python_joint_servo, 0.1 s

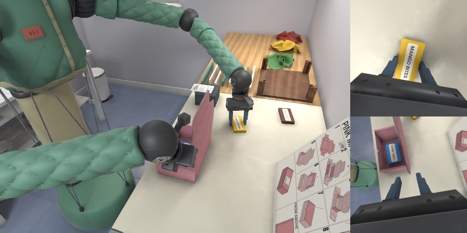R joints 69 36 -74 88 99 -71 -61, 847 -60 203, -9 53 -84, 96 26 6, 40. L joints 62 54 -81 86 78 -65 -21, 829 403 17, 10 -14 -98, -80 -60 0, 54. Torso joints 783. Base. Camera 1113 -410 699, -50 62 -61, 80 59 -6
right.servo_j([1.204, 0.624, -1.296, 1.536, 1.723, -1.247, -1.059])
right.gripper.move(0.040)
left.servo_j([1.077, 0.950, -1.421, 1.509, 1.361, -1.132, -0.373])
left.gripper.move(0.054)
torso.move(0.783)
base.move(0.000, 0.000, 0.000)

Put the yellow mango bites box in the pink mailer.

left.servo_j([1.082, 0.954, -1.418, 1.516, 1.363, -1.140, -0.372])
left.gripper.move(0.052)
